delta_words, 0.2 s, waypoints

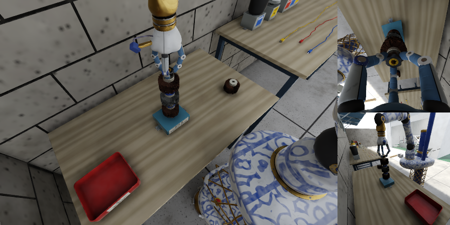R -19 355 406, 1 100 0, 10 0 99, 29, tips 0 -23 146, 20 11 146, -20 11 146. Base. Camera 669, -4 83 56, 100 5 0

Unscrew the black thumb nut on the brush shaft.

R up 1 ccw 55 close 15t500513494i485490492m517490491 B500500500
